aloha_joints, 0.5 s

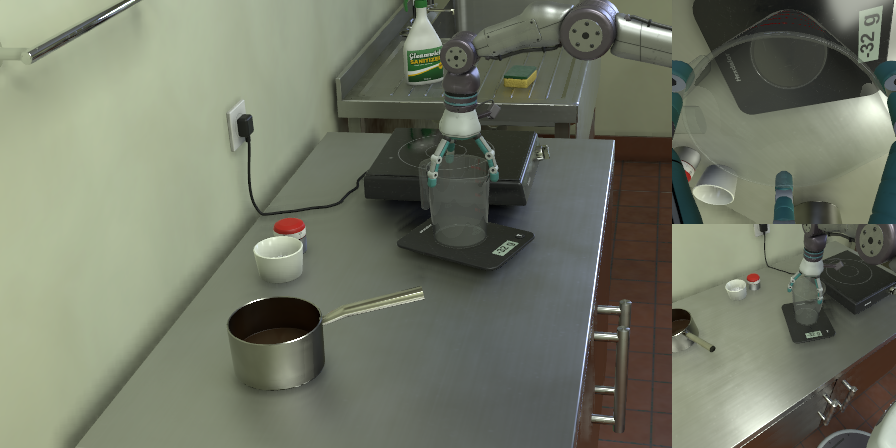R joints 7 69 42 66 -122, 579 -64 153, 5 -1 -100, -42 91 -3, 119, tips 0 -67 123, 58 33 123, -58 33 122. Torso joints 772. Camera 241 1720 913, 28 -86 -42, -96 -28 -8
[0.125, 1.199, 0.734, 1.153, -2.130, 1.00, 0.000, -0.067, 0.123, 0.058, 0.033, 0.123, -0.058, 0.033, 0.122, 0.772]

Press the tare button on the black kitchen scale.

[0.145, 0.929, 1.140, 0.998, -2.143, 1.00, 0.000, -0.082, 0.115, 0.071, 0.041, 0.115, -0.071, 0.041, 0.115, 0.772]
